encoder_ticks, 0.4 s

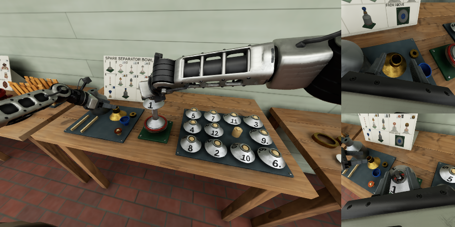R joints 108 -3 -104 85 -118 51 71, 508 188 209, 62 45 -64, 59 -81 0, 37. L joints 46 77 -51 79 -66 42 -44, 544 458 91, 67 -35 -65, -46 -89 1, 60. Torso joints 419. Camera 123 20 444, 75 18 -63, 23 -97 0
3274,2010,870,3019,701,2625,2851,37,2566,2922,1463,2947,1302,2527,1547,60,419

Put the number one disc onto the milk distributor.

3224,2004,840,3024,626,2611,2898,28,2566,2922,1463,2947,1302,2527,1547,60,420
